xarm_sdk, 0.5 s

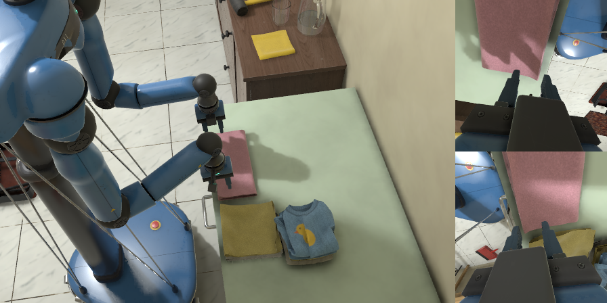R 387 -62 862, 10 0 -100, 100 -1 10, 39. L 389 169 861, 6 0 -100, -100 1 -6, 42. Base. Camera 357 -878 2172, 4 58 -81, 99 -13 -5
right.set_servo_cartesian([386.5, -62.1, 861.7, 174.5, 0.0, 89.6])
right.set_gripper_position(352)
left.set_servo_cartesian([389.1, 168.8, 861.3, -176.8, -0.2, -90.5])
left.set_gripper_position(376)
base.move(0.0, 0.0, 0.0)

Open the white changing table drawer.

right.set_servo_cartesian([416.2, -23.1, 885.3, 155.9, 0.2, 89.5])
right.set_gripper_position(275)
left.set_servo_cartesian([423.2, 214.2, 900.5, -171.9, 0.0, -90.5])
left.set_gripper_position(435)
base.move(-0.1, 0.0, 0.0)
